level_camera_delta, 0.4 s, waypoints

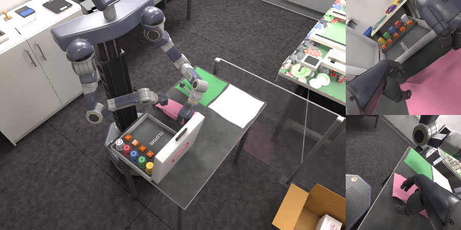R -106 1250 1011, 0 100 1, 65 -1 76, 49, tips 15 15 124, 24 79 125, 6 79 125, -10 40 66, -22 39 60. L 41 1250 899, 0 100 0, 65 0 76, 49, tips 14 -15 124, 24 -79 125, 7 -80 125, -10 -41 66, -21 -39 60. Base. Camera 1284, -2 80 60, 100 2 0

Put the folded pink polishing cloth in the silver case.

R496519497500500499500t500500500i500500500m500500500r500500500l500500500 L499519502500500501501t500500500i500499500m500500500r500500500l501500499 B500500500
